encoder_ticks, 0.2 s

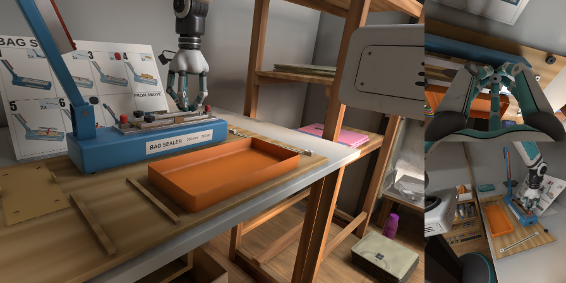R joints -8 44 93 0 44 136, 634 85 112, 0 0 -100, -61 -79 0, 20, tips 0 -18 146, 18 -6 146, 10 15 146, -11 15 146, -17 -6 146. Torso joints 785. Base. Camera 33 494 264, 72 -61 -33, -63 -78 6
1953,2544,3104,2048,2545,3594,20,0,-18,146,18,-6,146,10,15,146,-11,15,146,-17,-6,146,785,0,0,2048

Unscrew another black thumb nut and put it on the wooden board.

1952,2544,3104,2045,2545,3290,4,0,-5,138,0,-1,135,-1,0,135,0,1,136,1,1,135,785,0,0,2048
